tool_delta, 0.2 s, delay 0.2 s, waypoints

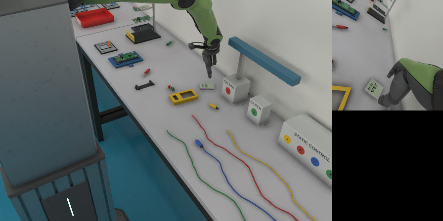R 185 756 1185, 14 98 -16, 2 16 99, 39, tips 15 10 125, 15 83 126, 6 44 74, -10 40 67. Base. Camera 1635, 0 64 77, 100 0 0

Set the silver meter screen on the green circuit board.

R503503520500500501499t500500500i500500500m500500499r500500500 B500500500
